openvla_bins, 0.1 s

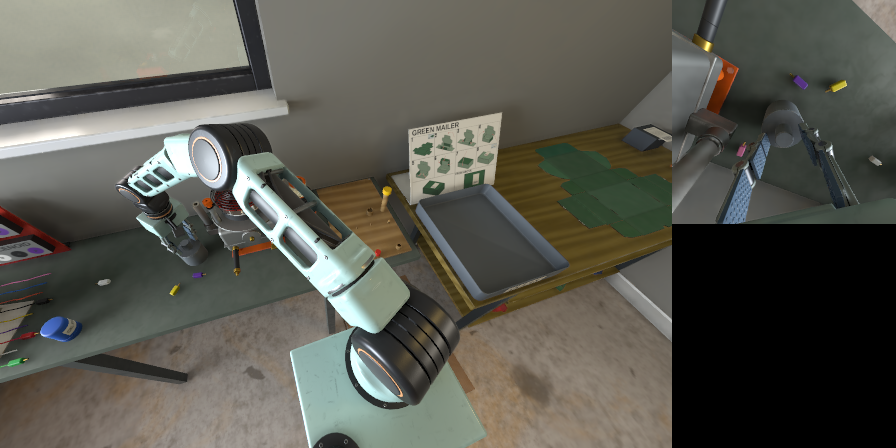R -497 60 789, -16 53 83, -44 71 -54, 53. Base. Camera 1537, 0 -61 -79

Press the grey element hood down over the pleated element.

128 128 128 128 128 128 98 128 128 128
